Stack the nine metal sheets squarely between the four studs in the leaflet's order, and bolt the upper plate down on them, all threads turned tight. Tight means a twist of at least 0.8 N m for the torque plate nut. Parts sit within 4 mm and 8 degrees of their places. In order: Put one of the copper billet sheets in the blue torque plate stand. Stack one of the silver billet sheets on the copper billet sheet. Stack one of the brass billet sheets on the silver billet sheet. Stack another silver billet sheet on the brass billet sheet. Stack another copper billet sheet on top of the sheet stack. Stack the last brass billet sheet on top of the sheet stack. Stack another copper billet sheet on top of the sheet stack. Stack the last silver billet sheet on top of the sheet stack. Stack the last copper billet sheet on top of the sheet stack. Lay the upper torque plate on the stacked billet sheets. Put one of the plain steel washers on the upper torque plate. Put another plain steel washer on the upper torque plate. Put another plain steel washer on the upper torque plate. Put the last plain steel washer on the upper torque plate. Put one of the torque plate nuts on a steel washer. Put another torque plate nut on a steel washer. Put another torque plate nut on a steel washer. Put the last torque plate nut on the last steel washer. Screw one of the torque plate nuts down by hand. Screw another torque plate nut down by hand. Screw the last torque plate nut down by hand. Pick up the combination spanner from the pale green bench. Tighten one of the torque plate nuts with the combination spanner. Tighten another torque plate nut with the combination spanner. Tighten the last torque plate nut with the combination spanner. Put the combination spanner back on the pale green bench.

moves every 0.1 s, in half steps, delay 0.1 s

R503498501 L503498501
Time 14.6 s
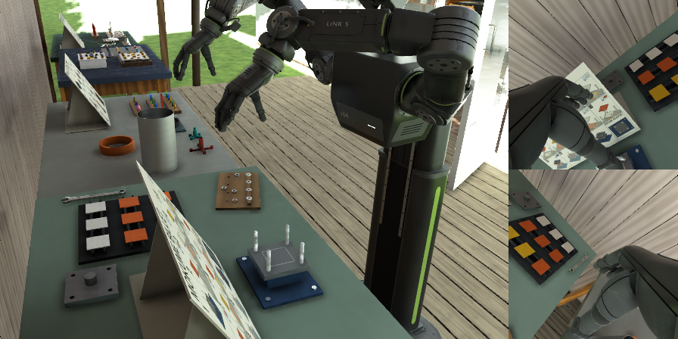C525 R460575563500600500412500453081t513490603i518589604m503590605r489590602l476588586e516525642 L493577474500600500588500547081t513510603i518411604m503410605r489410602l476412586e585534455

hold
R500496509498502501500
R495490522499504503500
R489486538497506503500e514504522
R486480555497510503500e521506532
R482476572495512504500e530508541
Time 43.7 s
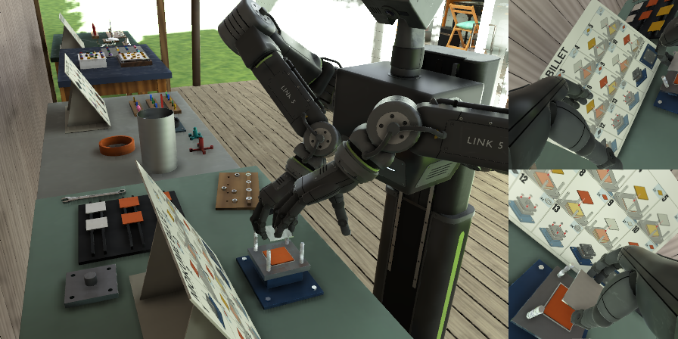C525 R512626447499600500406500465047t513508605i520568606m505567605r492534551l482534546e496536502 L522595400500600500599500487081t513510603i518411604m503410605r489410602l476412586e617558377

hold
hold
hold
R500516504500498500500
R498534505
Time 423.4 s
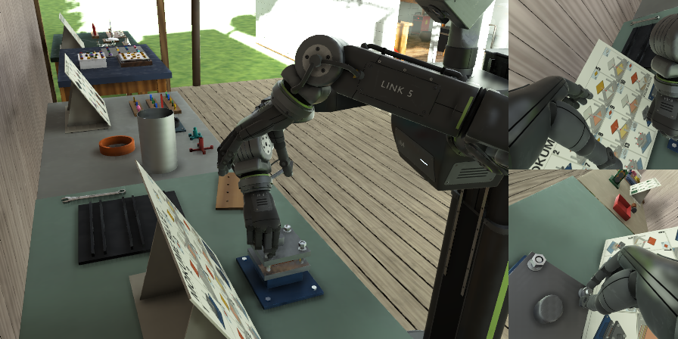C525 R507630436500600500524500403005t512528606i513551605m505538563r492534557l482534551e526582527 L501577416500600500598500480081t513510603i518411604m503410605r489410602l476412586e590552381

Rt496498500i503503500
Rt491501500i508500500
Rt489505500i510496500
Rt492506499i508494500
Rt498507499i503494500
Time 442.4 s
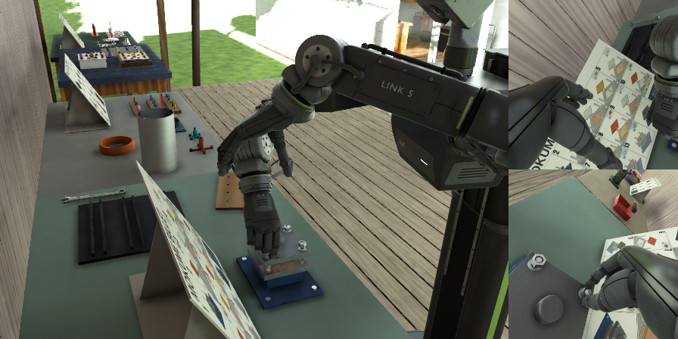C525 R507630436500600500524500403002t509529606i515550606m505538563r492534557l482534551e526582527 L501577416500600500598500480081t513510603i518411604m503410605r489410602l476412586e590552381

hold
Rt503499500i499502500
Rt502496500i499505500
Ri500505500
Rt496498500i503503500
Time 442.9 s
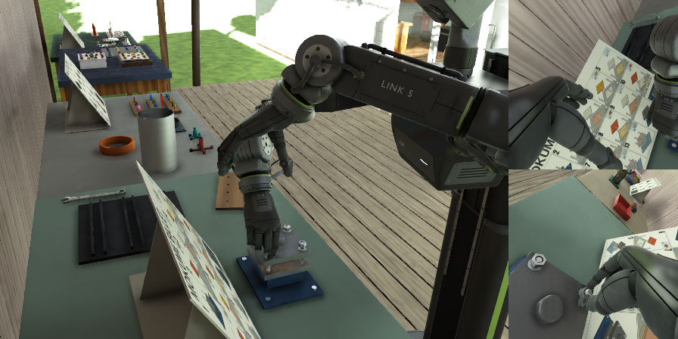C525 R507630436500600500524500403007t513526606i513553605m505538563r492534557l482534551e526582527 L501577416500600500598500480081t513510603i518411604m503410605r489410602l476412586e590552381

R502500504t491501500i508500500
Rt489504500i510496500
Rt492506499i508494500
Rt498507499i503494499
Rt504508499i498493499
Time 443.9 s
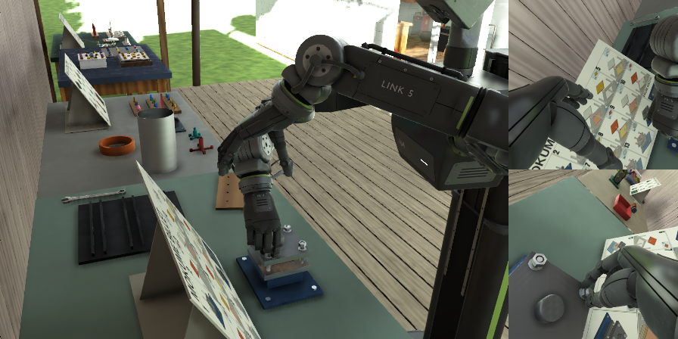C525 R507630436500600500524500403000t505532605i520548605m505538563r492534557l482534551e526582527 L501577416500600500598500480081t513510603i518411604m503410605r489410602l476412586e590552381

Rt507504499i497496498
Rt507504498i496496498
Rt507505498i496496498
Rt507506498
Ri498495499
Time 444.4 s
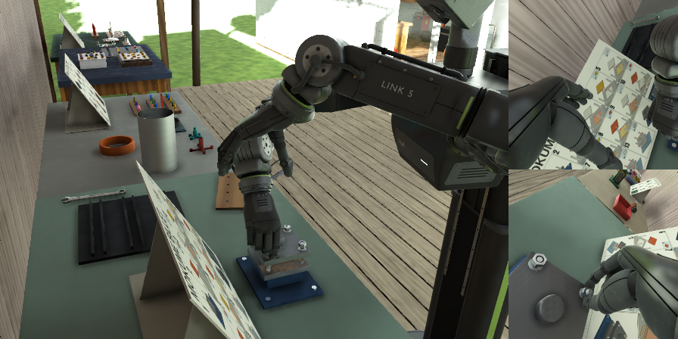C525 R507631436500600500524500403002t508530605i515550605m505538563r492534557l482534551e526582527 L501577416500600500598500480081t513510603i518411604m503410605r489410602l476412586e590552381

R501498502498502501500t505499500i498501500
R503498503t505496500i499503500
Rt504495500i499504500
Rt500497500i502504500
Rt494500500i506501500
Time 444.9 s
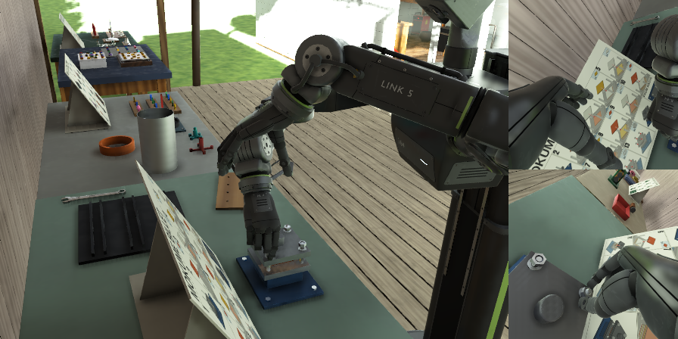C525 R507631436500600499523499403008t513526605i513554605m505538563r492534557l482534551e526582528 L501577416500600500598500480081t513510603i518411604m503410605r489410602l476412586e590552381

Rt490503500i510497500
Rt490505500i510495500
Rt495506500i505494500
Rt501507500i499494499
Rt505508499i495492498
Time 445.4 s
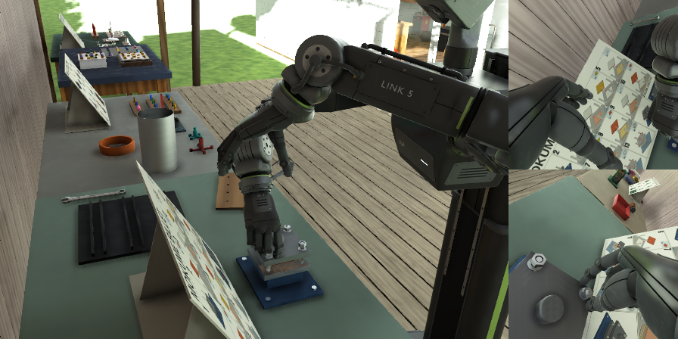C525 R507631436500600499523500403001t502530605i524550606m505538563r492534557l482534551e526582528 L501577416500600500598500480081t513510603i518411604m503410605r489410602l476412586e590552381

Rt506507499i495493498
Rt506504500i497496499
Rt506504500
Rt506504499i497497498
Rt507504499
Rt507504498i496497498
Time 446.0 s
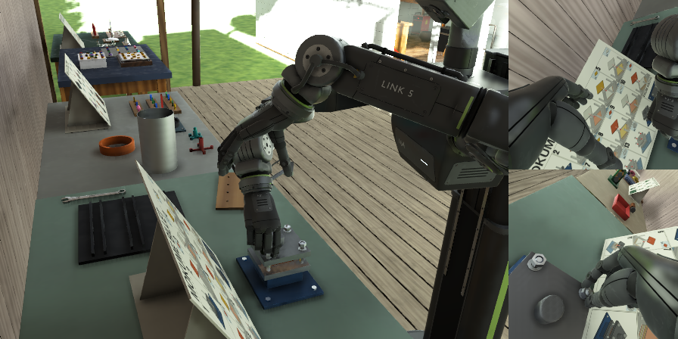C525 R507631436500600499523500403000t505532605i520548605m505538563r492534557l482534551e526582528 L501577416500600500598500480081t513510603i518411604m503410605r489410602l476412586e590552381

Rt508504499i496496499
Rt508505499
Rt508506499i498495499
hold
Rt505497500i498502500
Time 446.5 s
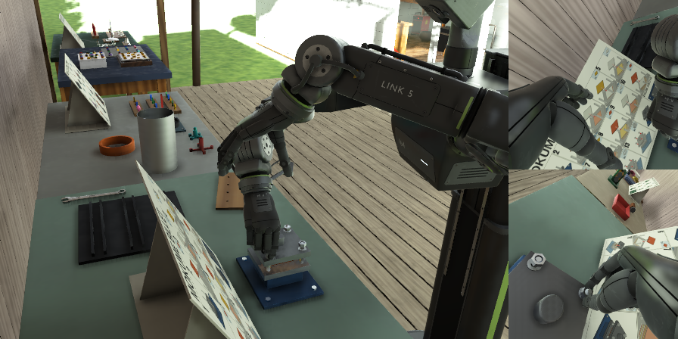C525 R507631436500600499523499403002t508530605i514551606m505538563r492534557l482534551e526582528 L501577416500600500598500480081t513510603i518411604m503410605r489410602l476412586e590552381

Rt505494500i499505500
Rt503495500i500505500
Rt497498500i505502500
Rt491502500i509499500
Rt489505500i510495500
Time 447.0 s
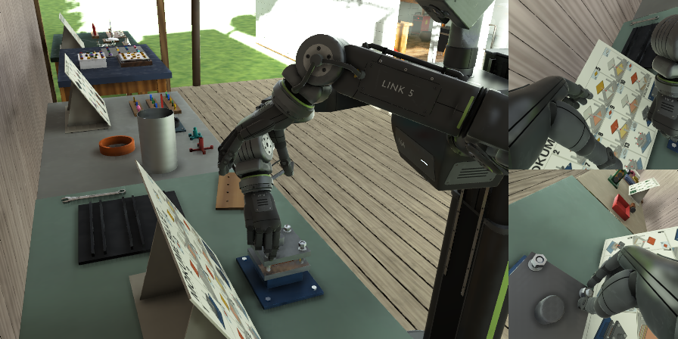C525 R507630436500600499523500403009t512525605i514555606m505538563r492534557l482534551e526582528 L501577416500600500598500480081t513510603i518411604m503410605r489410602l476412586e590552381

Rt493506499i507494499
Rt498507499i501494499
Rt504508500i497493499
Rt506507500i495493499
Rt507504500i497496499
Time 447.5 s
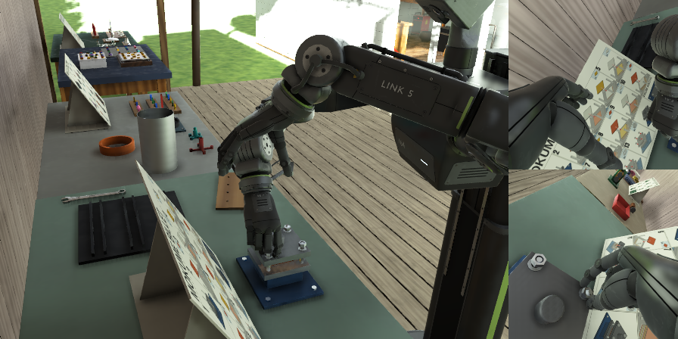C525 R507631436500600499523500403000t503532605i523547605m505538563r492534557l482534551e526582528 L501577416500600500598500480081t513510603i518411604m503410605r489410602l476412586e590552381

Ri497496499
Rt506504499i497497498
Rt507504499i497497498
Ri496497498
Rt508504498
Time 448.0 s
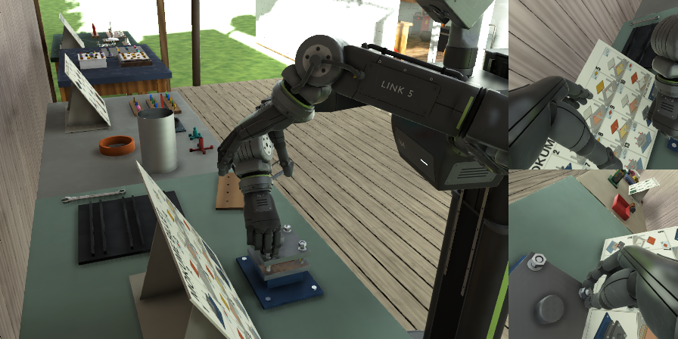C525 R507631436500600499523500403000t506532605i519548605m505538563r492534557l482534551e526582528 L501577416500600500598500480081t513510603i518411604m503410605r489410602l476412586e590552381

Ri497496498
Rt508505498i497495498
hold
Rt505505499i499495499
Rt505500500i500500499
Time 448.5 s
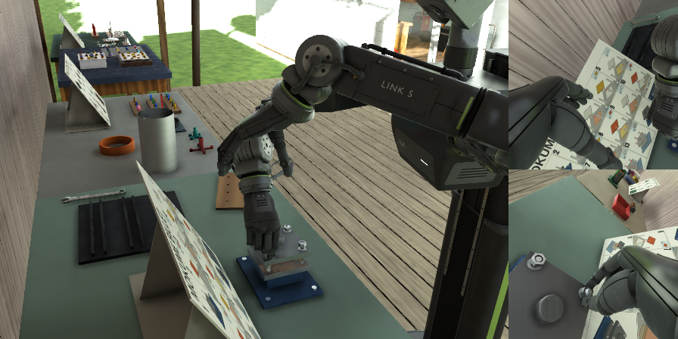C525 R507631436500600499523500403002t509530605i513550605m505538563r492534557l482534551e526582528 L501577416500600500598500480081t513510603i518411604m503410605r489410602l476412586e590552381

Rt504495500i499505500
hold
Rt502497500
Ri500502500
Ri501501500
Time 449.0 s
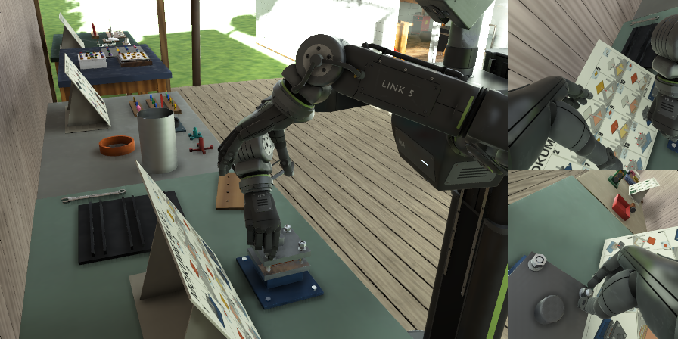C525 R507630436500600499523500403008t513525605i513555605m505538563r492534557l482534551e526582528 L501577416500600500598500480081t513510603i518411604m503410605r489410602l476412586e590552381

Ri500501500
Ri499500500
Rt499499499i499500500m500499500r500500499l500499499
hold
R503494503t500497500i500502500
R512476508m500499499
R527460512
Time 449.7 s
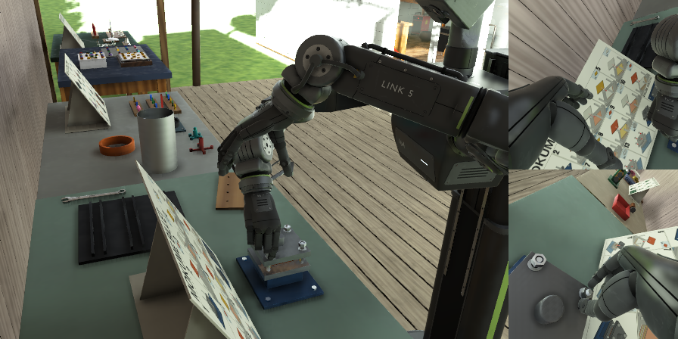C525 R507630436500600499523500403010t512523604i513555605m505537563r492534556l482533550e526582528 L501577416500600500598500480081t513510603i518411604m503410605r489410602l476412586e590552381

R560460525
R585472536502500499500t500499500i500501500e486462551
R590488538
R574498532
R547502520
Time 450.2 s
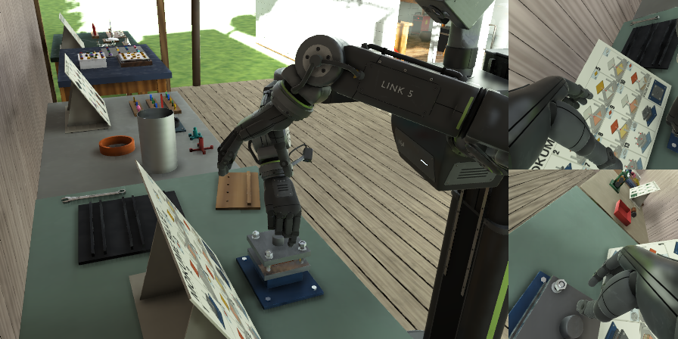C525 R518625441499600500523500403013t513521605i513557605m505537562r492534556l482533550e524576536 L501577416500600500598500480081t513510603i518411604m503410605r489410602l476412586e590552381

hold
hold
R503500503500498500500
hold
hold
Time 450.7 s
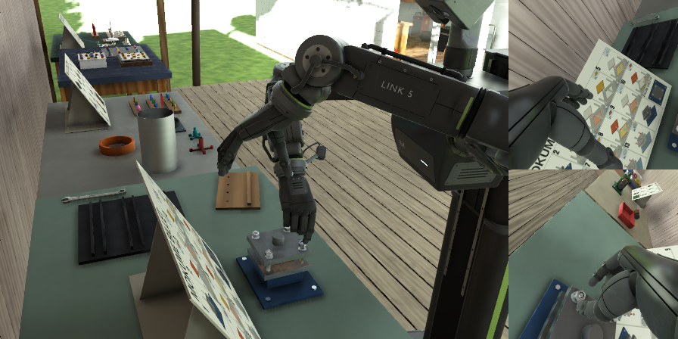C525 R524625443500600500523500403013t513521605i513558605m505537562r492534556l482533550e523575539 L501577416500600500598500480081t513510603i518411604m503410605r489410602l476412586e590552381

R503500503
R503508501
R503518501
R502524499
R503524501
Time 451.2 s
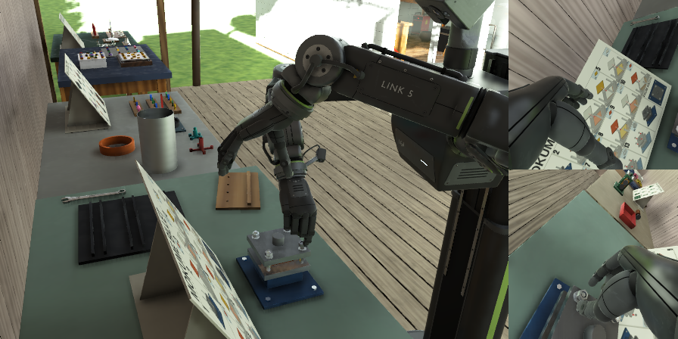C525 R524627443500600500524500403013t513521605i513558605m505537562r492534556l482533550e523575538 L501577416500600500598500480081t513510603i518411604m503410605r489410602l476412586e590552381

hold
hold
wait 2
Rt500503500i500498500
Rt500505500i500496500
Rt500505500i500496500
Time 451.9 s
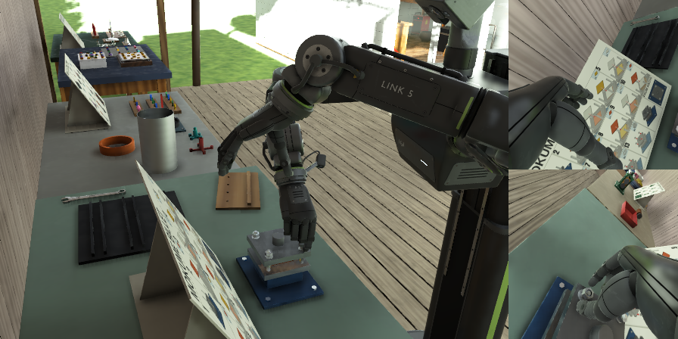C525 R524629443500600500524500403013t513522605i513557605m505537562r492534556l482533550e523577538 L501577416500600500598500480081t513510603i518411604m503410605r489410602l476412586e590552381

Rt500505500i500496500
Rt500504500i500496500
Rt500504500i500496500
Rt500499500i501495500
Rt500504499i501497499
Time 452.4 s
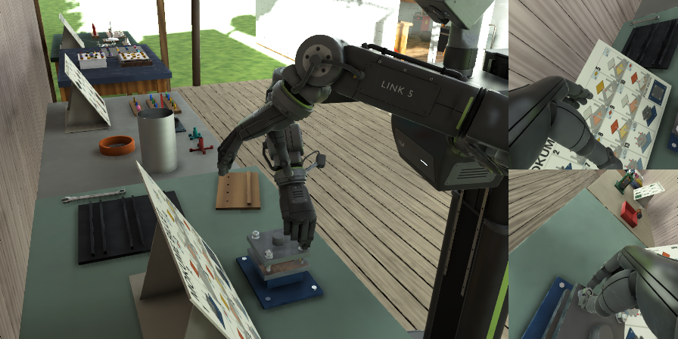C525 R524629443500600500524500403004t513527605i513552606m505536562r492534556l482533550e523577538 L501577416500600500598500480081t513510603i518411604m503410605r489410602l476412586e590552381

Rt500506498i501495498m500500498r500500498l500500498
Rt500508498i500494498m500500497l501500498
Rr500500497
Rm500500497l501500498
Rr499500498
hold
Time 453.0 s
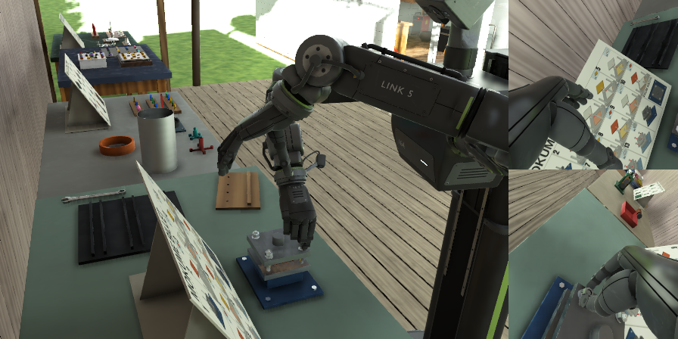C525 R524629443500600500524500403003t513528605i513551605m505537559r492534553l483533548e523577538 L501577416500600500598500480081t513510603i518411604m503410605r489410602l476412586e590552381

hold
Rm500500499r500501498l500501499
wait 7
Rt500502499i500498499m500500501r500500501l500500501
Rt500496500i500504500m500500502r500500502l500500502
Rt499495500i501505500m500500503
Rt495497500i505503500r500500502l500500502
Rt491501500i509499500m500500502r500500502
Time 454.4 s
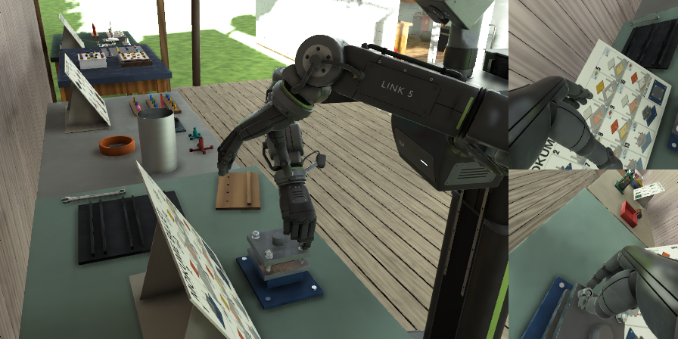C525 R524629443500600500524500403007t513525605i513554605m505537559r492535552l482534547e523577538 L501577416500600500598500480081t513510603i518411604m503410605r489410602l476412586e590552381

Rt490505500i510496500m500500502
Rt493506500i506495500l501500501
Rt499507500i501494500r500500501
Rt504507500i497493499
Rt506508499i495492498m500501501r500500501l500500501
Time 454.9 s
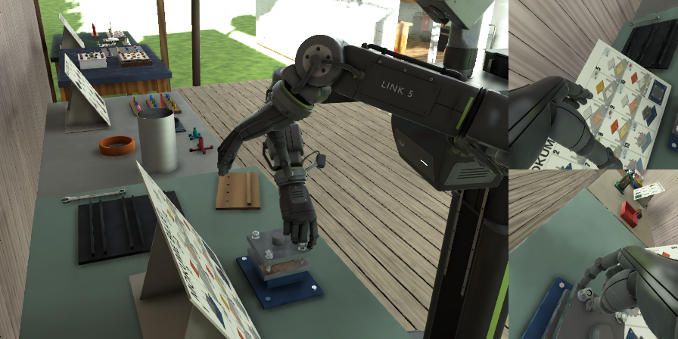C525 R524629443500600500524500403001t502530605i524550606m505537562r492535554l482534549e523577538 L501577416500600500598500480081t513510603i518411604m503410605r489410602l476412586e590552381

Rt506504500i497495499
Ri498497499
Rt506503499i498497499
Rt507503499i497497499r500500501
Rt507503498i496497498
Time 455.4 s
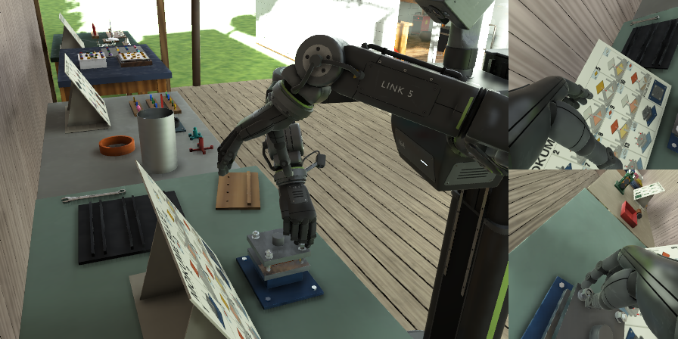C525 R524629443500600500524500403000t505532605i520547605m505538563r492535555l482534550e523577538 L501577416500600500598500480081t513510603i518411604m503410605r489410602l476412586e590552381

Rt508504498i496497498
Rt508505498i496496498m500500501
Rl500500501
Rt506506499
Rt503499500i499502500
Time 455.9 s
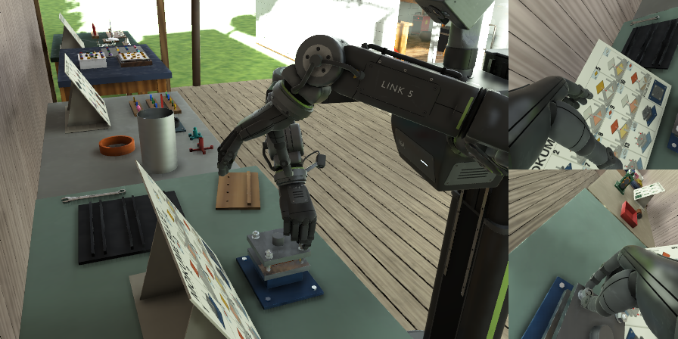C525 R524630443500600500524500403003t511528605i514550605m505538563r492535556l482534550e523577538 L501577416500600500598500480081t513510603i518411604m503410605r489410602l476412586e590552381

Rt503496500i499505500
Rt501496500i499505500
R501500502t497497500i502504500
Rt492500500i507500500
Rt489503500i510497500
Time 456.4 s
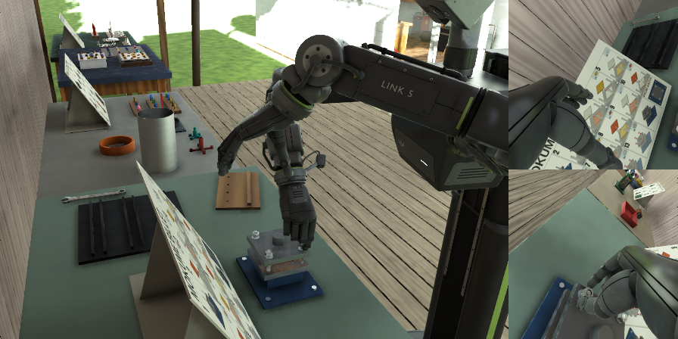C525 R524629443500600500524500403009t513524605i513555605m505538564r492535556l482534551e523577538 L501577416500600500598500480081t513510603i518411604m503410605r489410602l476412586e590552381

Rt490505500i509495500
Rt496506500i504494500
Rt502508499i499493499
Rt506508499i496492498
Rt506505500i496495499
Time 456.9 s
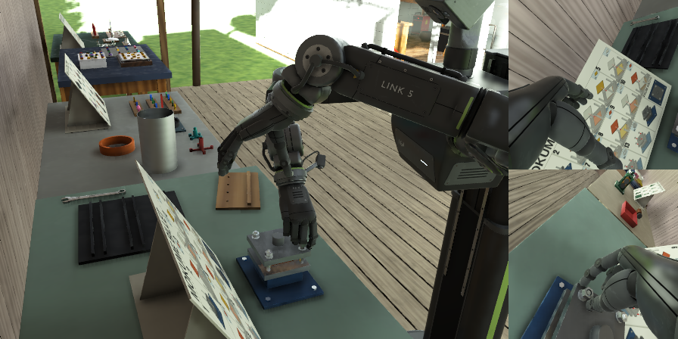C525 R524630443500600500524500403000t503531605i523548605m505538564r492535556l482534551e523577538 L501577416500600500598500480081t513510603i518411604m503410605r489410602l476412586e590552381

hold
Rt506503499i497497499
hold
Rt507504498i497497498
Rt507504498i496497498
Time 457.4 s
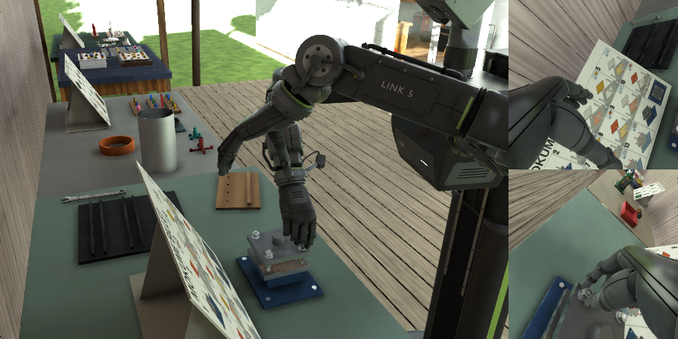C525 R524630443500600500524500403000t506531605i520547606m505538564r492535556l482534551e523577538 L501577416500600500598500480081t513510603i518411604m503410605r489410602l476412586e590552381

Rt508505498i496497498
Ri496496499
Rt506506499
Rt503506499
Rt503503499i500498499
